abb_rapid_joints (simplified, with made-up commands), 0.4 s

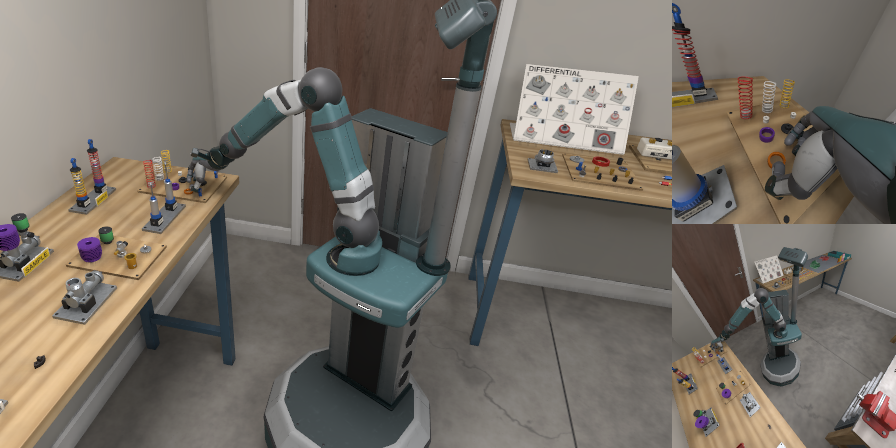R joints 86 15 119 0 44, 132 -560 19, 43 -25 -87, -49 -87 0, 18, tips 16 24 107, 17 70 107, 6 43 74. Torso joints 477. Base. Camera 968 582 790, -68 -49 -54, -61 79 6
MoveAbsJ [86.1,14.8,119.0,0.1,43.7], v10, fine, tool0;
g_MoveTo 17.9;
Set_thumb [16.3,23.7,106.7];
Set_index [17.0,69.7,107.5];
Set_middle [6.0,43.4,74.5];
Set_torso [476.5];
Set_base [0.0,0.0,0.0];

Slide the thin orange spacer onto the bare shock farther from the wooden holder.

MoveAbsJ [85.4,17.7,118.8,-2.7,43.9], v60, fine, tool0;
g_MoveTo 12.8;
Set_thumb [17.3,28.7,105.7];
Set_index [17.0,64.7,107.5];
Set_middle [6.0,43.4,74.6];
